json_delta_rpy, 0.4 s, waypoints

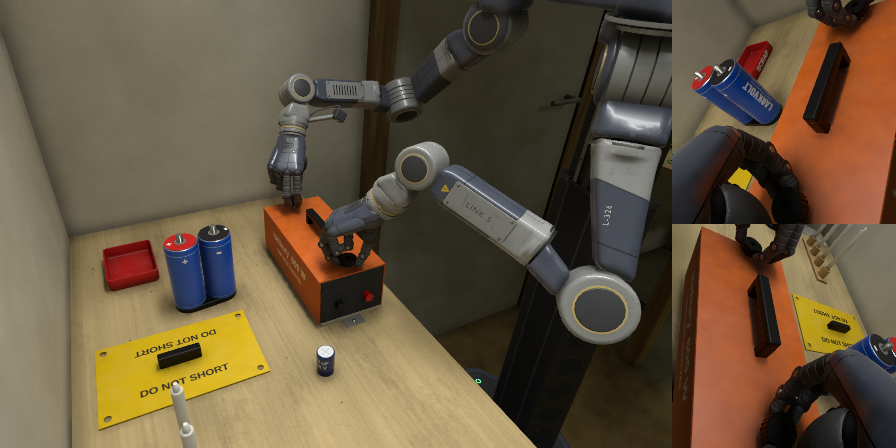R 499 -184 128, 0 -1 -100, 27 96 -1, 23, tips 16 27 124, 24 66 125, 5 66 125, -10 42 57, -22 41 51. L 421 61 128, -1 0 -100, -90 44 1, 24, tips 15 -27 125, 24 -67 125, 6 -66 125, -10 -42 56, -22 -42 51. Base. Camera 563 734 611, -15 -85 -51, -99 16 3

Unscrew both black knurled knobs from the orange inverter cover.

{"right": {"position": {"x": 1.1, "y": 0.0, "z": -0.5}, "rotation": {"roll": 0.4, "pitch": 0.5, "yaw": 45.5}, "grip": 0.08, "thumb": {"thumb_x": 1.8, "thumb_y": 34.2, "thumb_z": -14.1}, "index": {"index_x": -2.9, "index_y": -17.0, "index_z": -5.9}, "middle": {"middle_x": 0.2, "middle_y": -16.8, "middle_z": -6.9}, "ring": {"ring_x": 0.0, "ring_y": 2.0, "ring_z": -1.0}, "little": {"little_x": 0.2, "little_y": 0.4, "little_z": -0.5}}, "left": {"position": {"x": 0.2, "y": -0.8, "z": 0.7}, "rotation": {"roll": 0.4, "pitch": -0.4, "yaw": 45.7}, "grip": 0.09, "thumb": {"thumb_x": 3.9, "thumb_y": -22.2, "thumb_z": -7.1}, "index": {"index_x": -2.1, "index_y": 10.8, "index_z": -3.0}, "middle": {"middle_x": 0.0, "middle_y": 9.6, "middle_z": -3.9}, "ring": {"ring_x": -0.8, "ring_y": -1.2, "ring_z": -0.6}, "little": {"little_x": 0.3, "little_y": -0.1, "little_z": -0.1}}, "base": {"forward": -0.1, "left": -0.1, "turn_left": 0.0}}
